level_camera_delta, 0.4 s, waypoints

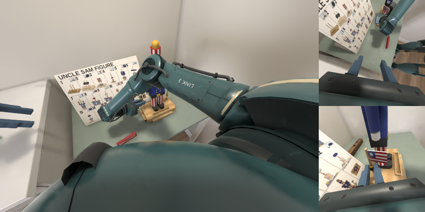R -101 473 406, 64 39 67, 73 -1 -69, 13. L -426 292 184, 44 82 35, 62 1 -79, 51. Base. Head -29 52. Camera 575, 0 78 62, 100 0 0

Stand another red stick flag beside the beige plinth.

R500506499500500500488 B500500500
